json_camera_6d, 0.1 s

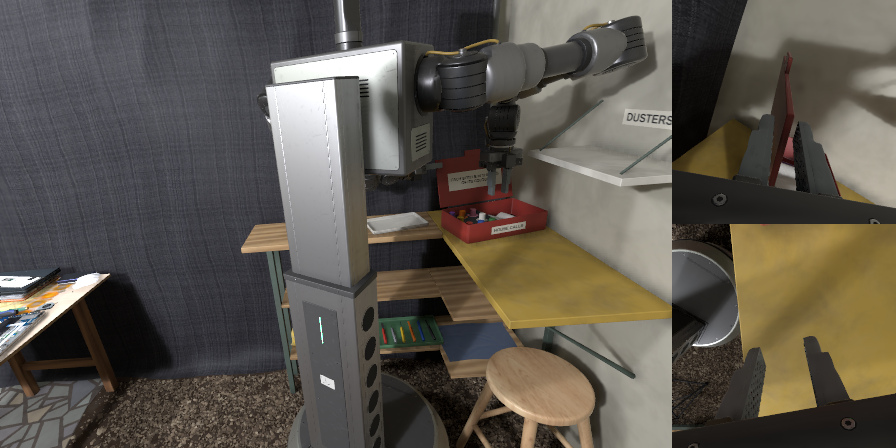R 489 -102 1044, 9 93 36, 97 -16 18, 35. L 402 -230 1370, 97 -16 18, 19 7 -98, 18. Base. Camera 548, -8 -93 -36
{"right": {"position": [0.489, -0.102, 1.044], "rotation": [-0.229, -0.330, 0.916, 0.970, -0.162, 0.184], "gripper": 0.035}, "left": {"position": [0.402, -0.230, 1.370], "rotation": [-0.142, -0.985, -0.102, 0.190, 0.074, -0.979], "gripper": 0.018}, "base": [0.000, 0.000, 0.000]}

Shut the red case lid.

{"right": {"position": [0.489, -0.102, 1.044], "rotation": [-0.229, -0.330, 0.916, 0.970, -0.162, 0.184], "gripper": 0.035}, "left": {"position": [0.402, -0.230, 1.369], "rotation": [-0.141, -0.984, -0.107, 0.191, 0.079, -0.978], "gripper": 0.018}, "base": [0.000, 0.000, 0.000]}
